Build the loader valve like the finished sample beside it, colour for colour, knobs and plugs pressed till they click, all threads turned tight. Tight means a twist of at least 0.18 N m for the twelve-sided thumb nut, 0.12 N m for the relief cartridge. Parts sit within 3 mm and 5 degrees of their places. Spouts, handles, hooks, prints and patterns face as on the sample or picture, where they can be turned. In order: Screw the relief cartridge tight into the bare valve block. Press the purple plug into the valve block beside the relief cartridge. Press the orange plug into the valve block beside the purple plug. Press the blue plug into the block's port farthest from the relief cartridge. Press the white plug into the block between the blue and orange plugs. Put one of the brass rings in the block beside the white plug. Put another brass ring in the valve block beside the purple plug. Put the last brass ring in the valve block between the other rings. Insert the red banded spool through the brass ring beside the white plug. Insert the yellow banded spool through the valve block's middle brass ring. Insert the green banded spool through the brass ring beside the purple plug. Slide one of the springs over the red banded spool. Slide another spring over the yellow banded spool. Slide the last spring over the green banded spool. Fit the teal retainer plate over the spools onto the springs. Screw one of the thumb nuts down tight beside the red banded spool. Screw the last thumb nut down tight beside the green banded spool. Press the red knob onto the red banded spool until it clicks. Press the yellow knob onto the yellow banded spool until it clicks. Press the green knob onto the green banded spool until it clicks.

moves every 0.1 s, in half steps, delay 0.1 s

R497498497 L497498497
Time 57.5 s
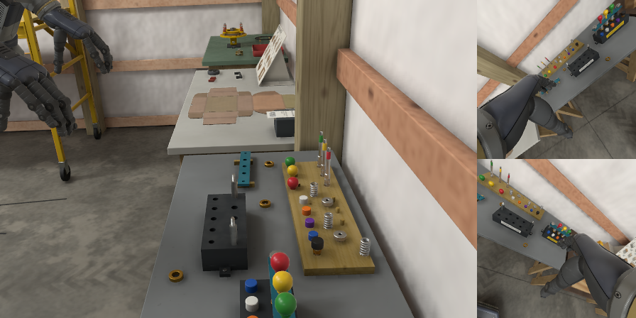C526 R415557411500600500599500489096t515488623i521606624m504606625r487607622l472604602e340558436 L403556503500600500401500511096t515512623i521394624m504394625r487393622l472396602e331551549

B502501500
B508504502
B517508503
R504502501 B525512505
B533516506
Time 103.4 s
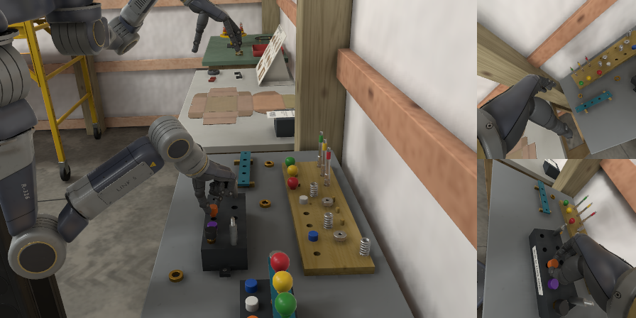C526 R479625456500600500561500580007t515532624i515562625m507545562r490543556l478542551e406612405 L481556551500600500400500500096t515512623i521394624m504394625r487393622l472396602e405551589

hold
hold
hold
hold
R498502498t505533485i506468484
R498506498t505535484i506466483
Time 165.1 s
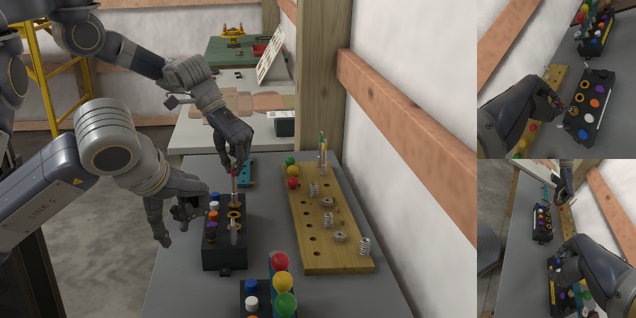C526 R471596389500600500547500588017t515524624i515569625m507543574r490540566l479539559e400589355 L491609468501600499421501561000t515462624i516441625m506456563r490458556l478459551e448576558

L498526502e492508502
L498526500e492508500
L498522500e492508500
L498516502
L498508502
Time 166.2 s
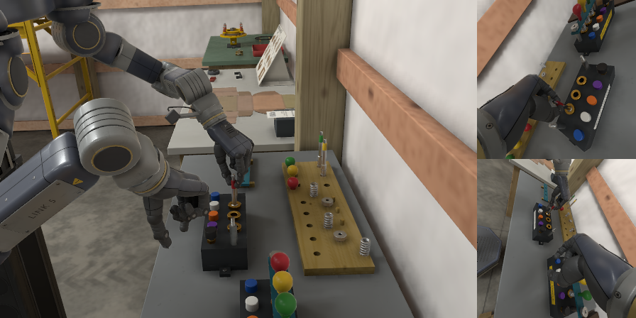C526 R471596389500600500547500588017t515524624i515569625m507543574r490540566l479539559e400589356 L491617468501600499421501561000t515463624i516441625m506456563r490458556l478459551e445579558

Lt500503500i500498500
L498500500i500497500
hold
Lt500503500i499499500m500501503r500501502l500501502
Lt500503500m500501507r500502506l500501503
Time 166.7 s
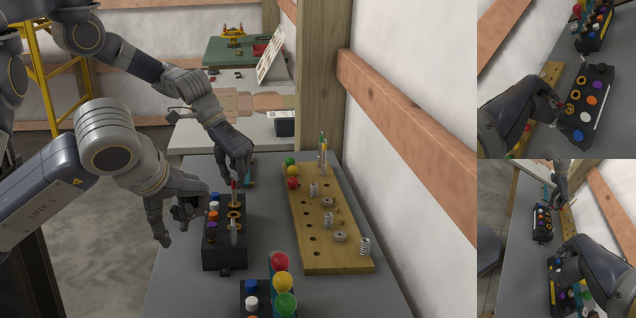C526 R471596389500600500547500588017t515524624i515569625m507543574r490540566l479539559e400589356 L491617468501600499421501561004t515466624i516438625m506456563r490458556l478459552e445579558

Lt500503500
L498496502i500499500l501501505
L498478502m500500502r500500502
L498458502t500502500i500498500m500500502r500500502l500500504
L508448510500498500500m500500502r500500502l500500502
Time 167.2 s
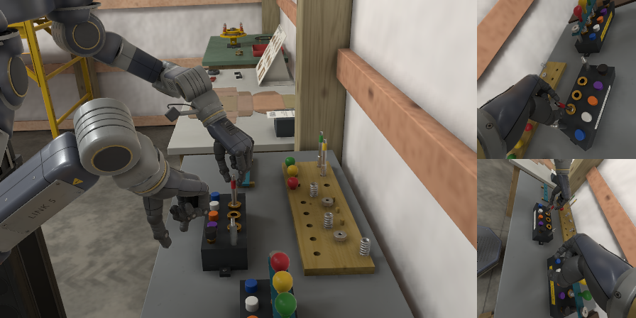C526 R471596389500600500547500588017t515524624i515569625m507543574r490540566l479539559e400589356 L491614468501600499421501561007t515469624i515436625m506457570r490460563l479461558e446579558

L520446522m500500502r500500502
L542458540500498500500m500500502r500500502e506468520
L564476558500496500500e496472526
L574488570500494500500m500499502e490478528
L576492572
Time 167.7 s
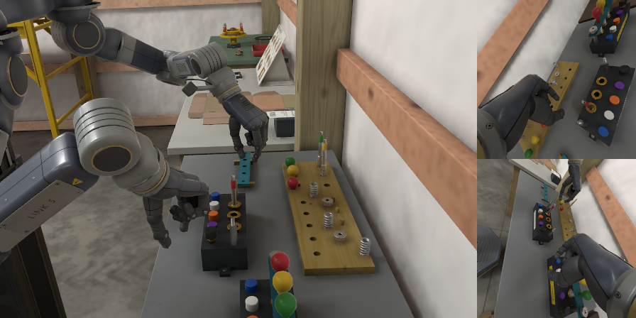C526 R471596389500600500547500588017t515524624i515569625m507543574r490540566l479539559e400589356 L503604478501600500419501559010t515471624i515435625m507457573r491460566l479461559e448572562

L576494570500496500500
L576496568500494500500
L576498570500494498500
L576498570500496498500e508484502
L574498570500496500500e514480498
